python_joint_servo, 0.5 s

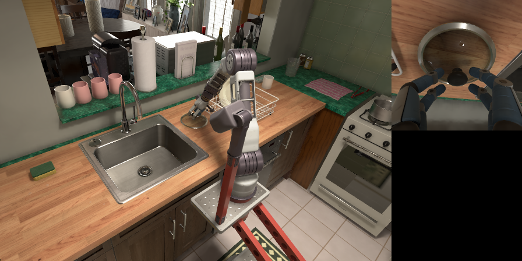R joints 24 24 115 37 27 -160, 829 -172 58, 40 11 -91, -26 97 1, 46, tips 18 -31 147, 18 31 146, -18 31 146, -18 -31 147. Torso joints 403. Base. Camera -150 715 920, 59 -54 -60, -64 -77 7
arm.servo_j([0.424, 0.421, 2.001, 0.638, 0.467, -2.792])
arm.gripper.move(0.046)
arm.move_thumb(0.018, -0.031, 0.147)
arm.move_index(0.018, 0.031, 0.146)
arm.move_middle(-0.018, 0.031, 0.146)
arm.move_ring(-0.018, -0.031, 0.147)
torso.move(0.403)
base.move(0.000, 0.000, 0.000)

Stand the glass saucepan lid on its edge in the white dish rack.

arm.servo_j([0.422, 0.427, 2.000, 0.645, 0.462, -2.798])
arm.gripper.move(0.042)
arm.move_thumb(0.018, -0.027, 0.147)
arm.move_index(0.018, 0.028, 0.146)
arm.move_middle(-0.018, 0.029, 0.146)
arm.move_ring(-0.018, -0.028, 0.147)
